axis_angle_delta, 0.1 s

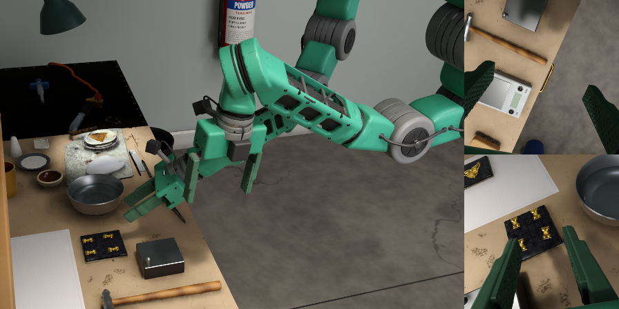R 609 72 75, 77 -17 -61, -21 -98 0, 46. L 479 248 218, 10 -10 -99, -99 -13 -9, 104. Base. Camera 807 1116 839, -32 -80 -51, -94 34 6

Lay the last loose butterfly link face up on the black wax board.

right position: -1.7 0.4 1.5; gripper: 8.0
left position: 0.0 0.0 0.0; rotation: 0.57 -0.82 0.10 0.1
base: 0.0 0.0 0.0
